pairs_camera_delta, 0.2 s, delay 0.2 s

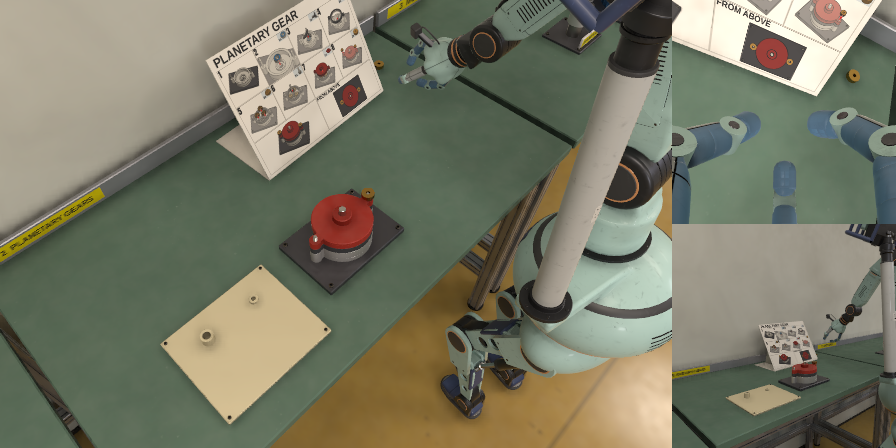R 171 -334 1206, -48 3 87, 75 -50 43, 40, tips 0 -28 147, 25 13 146, -24 14 146. Base. Camera 969, -1 -58 -81

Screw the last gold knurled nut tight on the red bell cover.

position x=-4 y=-17 z=+10 rotation rx=+4.9 ry=+1.8 rz=-13.7 grip=-1 thumb thumb_x=+0 thumb_y=+0 thumb_z=+0 index index_x=+0 index_y=+0 index_z=+0 middle middle_x=+0 middle_y=+0 middle_z=+0
